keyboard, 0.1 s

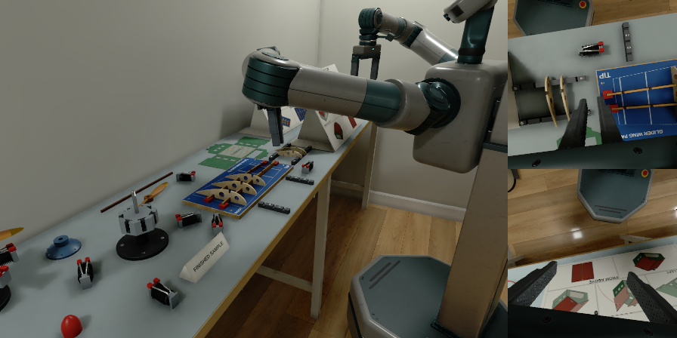R 437 245 1346, 0 100 0, -75 0 -66, 128. L 72 352 1026, 12 99 -8, -48 -1 -88, 18. Base. Camera 433, -1 40 92, 100 2 0

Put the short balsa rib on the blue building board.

L> d11 f3 w16 i1 j1
